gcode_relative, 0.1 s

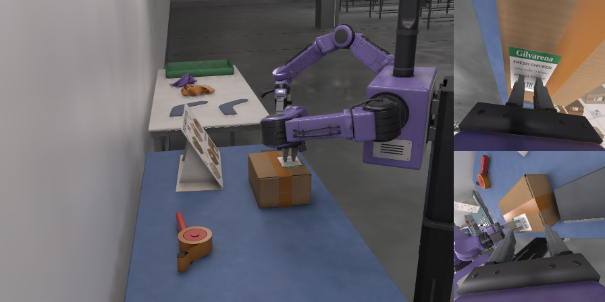R 543 -254 242, -18 65 -74, 19 -71 -68, 61. L 451 -102 143, 22 -36 -91, 85 53 0, 22. Base. Camera -108 1552 822, 42 -84 -35, -90 -43 -4

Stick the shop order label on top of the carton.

T1 G91 G1 X0.4 Y-0.4 Z0.7 A0.0 B0.0 C-0.3 S94.0
T2 G91 G1 X6.4 Y-10.3 Z-1.0
